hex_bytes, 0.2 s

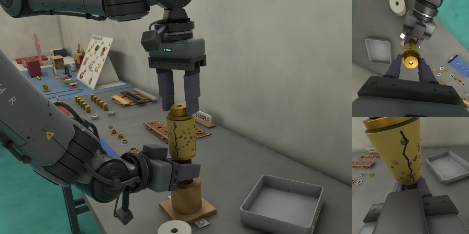R -3 317 600, 65 34 68, 72 0 -69, 34. L -5 182 595, 0 100 1, -81 -1 59, 45. Base. Camera 417, -2 33 95, 100 7 0

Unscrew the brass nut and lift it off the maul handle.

800800800800800800C307FC7F9801804811D04851800800800
